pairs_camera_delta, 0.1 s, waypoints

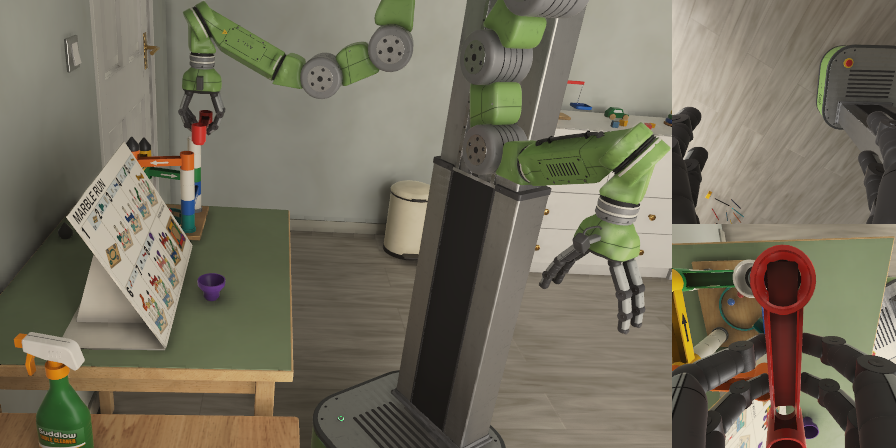R -336 -243 1481, -9 91 41, 99 5 11, 18, tips 19 -17 145, 18 18 146, -18 17 145, -18 -17 145. L 419 125 977, -9 91 41, -56 -38 73, 126, tips 18 74 147, 18 -74 147, -18 -74 147, -18 74 147. Base. Camera 688, 9 -91 -41

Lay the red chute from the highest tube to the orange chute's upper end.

R: position x=-7 y=+2 z=+0 rotation rx=-0.2 ry=+0.3 rz=+0.0 grip=-14 thumb thumb_x=+0 thumb_y=+28 thumb_z=-16 index index_x=+0 index_y=-41 index_z=-26 middle middle_x=+0 middle_y=-41 middle_z=-26 ring ring_x=+0 ring_y=+41 ring_z=-26 | base forward=+1 left=+0 turn_left=+0.0
